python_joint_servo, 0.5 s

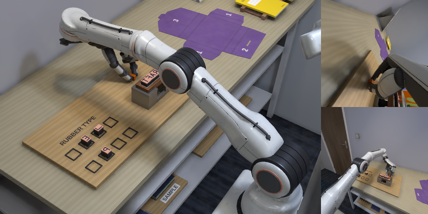R joints 5 60 40 -89 129 27, 682 -208 40, -52 -3 -86, 1 -100 3, 3, tips 21 49 176, 23 82 178, 9 64 90, -14 60 80, -31 59 73. Torso joints 374. Base. Camera -112 888 1106, 39 -63 -67, -83 -55 4
arm.servo_j([0.091, 1.047, 0.706, -1.556, 2.253, 0.470])
arm.gripper.move(0.003)
arm.move_thumb(0.021, 0.049, 0.176)
arm.move_index(0.023, 0.082, 0.178)
arm.move_middle(0.009, 0.064, 0.090)
arm.move_ring(-0.014, 0.060, 0.080)
arm.move_little(-0.031, 0.059, 0.073)
torso.move(0.374)
base.move(0.000, 0.000, 0.000)

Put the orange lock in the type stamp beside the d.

arm.servo_j([0.092, 1.032, 0.711, -1.551, 2.250, 0.458])
arm.gripper.move(0.023)
arm.move_thumb(0.021, 0.036, 0.176)
arm.move_index(0.021, 0.097, 0.178)
arm.move_middle(0.008, 0.062, 0.100)
arm.move_ring(-0.014, 0.058, 0.088)
arm.move_little(-0.030, 0.056, 0.082)
